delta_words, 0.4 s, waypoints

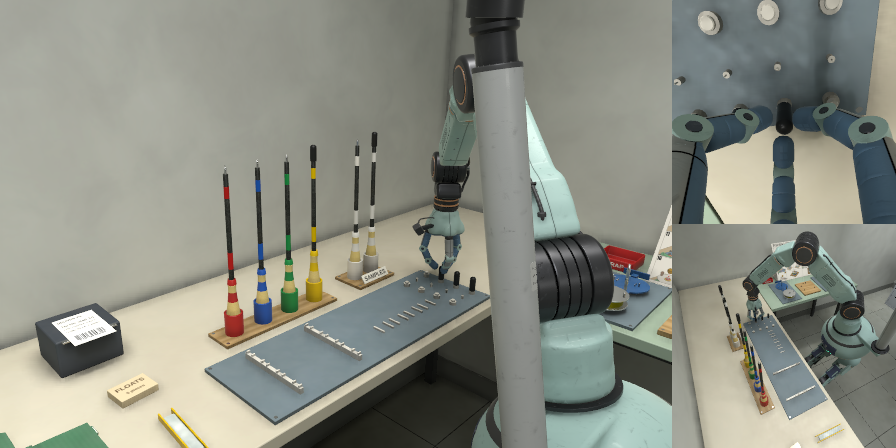R 268 558 1292, 1 100 0, -11 0 99, 19, tips 0 -19 145, 14 8 144, -15 8 144. Base. Camera 603, 0 33 94, 100 -1 0

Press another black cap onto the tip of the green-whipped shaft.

R down 7 tipaway 0 open 13t500495503i508504503m494505503 B500500500
